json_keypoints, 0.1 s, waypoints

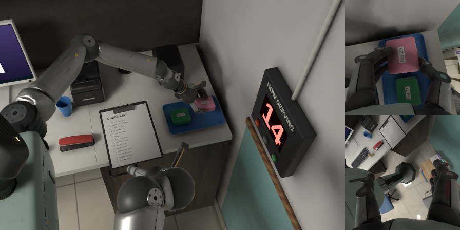R 412 -60 542, -2 50 -87, 82 -49 -29, 126, tips 0 -75 145, 23 74 147, 0 74 147, -23 74 147. L 713 477 92, 61 -2 -79, -21 -97 -14, 67, tips 0 43 145, 23 -28 145, 0 -42 147, -23 -37 147. Camera 346 -435 1328, 15 57 -81, 97 -24 0
{"right": {"points": [413.5, -119.3, 645.7, 351.6, -24.1, 563.0, 471.8, -95.3, 520.1], "thumb": [0.0, -75.3, 145.1], "index": [23.0, 73.6, 146.7], "middle": [0.0, 73.6, 146.7], "ring": [-23.0, 73.6, 146.7]}, "left": {"points": [639.8, 479.8, 187.6, 703.6, 435.2, 86.4, 721.7, 519.7, 98.2], "thumb": [0.0, 43.0, 144.8], "index": [23.0, -28.1, 145.3], "middle": [0.0, -41.9, 146.7], "ring": [-23.0, -36.6, 146.5]}}

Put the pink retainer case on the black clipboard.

{"right": {"points": [412.4, -119.4, 645.9, 350.6, -24.1, 563.3, 470.9, -95.1, 520.5]}, "left": {"points": [610.1, 477.4, 189.5, 676.0, 440.6, 89.3, 690.3, 511.8, 99.3], "thumb": [0.0, 31.0, 143.4], "index": [23.0, -28.7, 145.4], "middle": [0.0, -29.1, 145.7], "ring": [-23.0, -28.4, 145.6]}}
